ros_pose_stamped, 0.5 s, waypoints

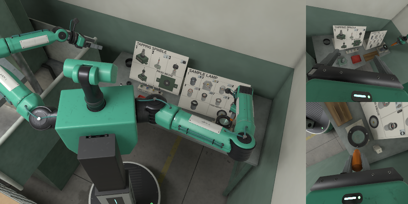R 168 -725 1080, -1 0 -100, 70 -71 -1, 25. L 562 43 1345, 23 -78 -58, -85 -45 27, 110. Base. Camera -562 -188 2283, 59 -5 -81, -9 -100 -1
right_pose: {position: {x: 0.1680, y: -0.7254, z: 1.0803}, orientation: {x: -0.925, y: -0.380, z: 0.006, w: 0.001}}
right_gripper: {position: 0.0249}
left_pose: {position: {x: 0.5621, y: 0.0425, z: 1.3449}, orientation: {x: 0.792, y: -0.404, z: 0.317, w: 0.331}}
left_gripper: {position: 0.1100}
base: {forward: 0.0000, left: 0.0000, turn_left: 0.000}

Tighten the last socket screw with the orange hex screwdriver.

right_pose: {position: {x: 0.1678, y: -0.7273, z: 1.0783}, orientation: {x: -0.987, y: 0.159, z: 0.005, w: -0.002}}
right_gripper: {position: 0.0000}
left_pose: {position: {x: 0.5621, y: 0.0428, z: 1.3457}, orientation: {x: 0.792, y: -0.404, z: 0.317, w: 0.331}}
